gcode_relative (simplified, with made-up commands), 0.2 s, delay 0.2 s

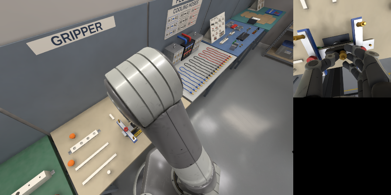R 362 292 989, 3 -4 -100, 63 -78 5, 20, tips 0 -20 175, 30 14 176, 0 23 179, -30 13 176. Base. Camera 13 169 1726, 59 10 -80, 17 -99 0

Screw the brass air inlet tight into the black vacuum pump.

G91 G1 X0.8 Y0.1 Z-0.3 A-0.2 B-0.1 C-25.1 S5.4
M100 (thumb) 0.0 0.5 1.0
M100 (index) 0.0 -1.2 0.1
M100 (middle) 0.0 -1.3 0.3
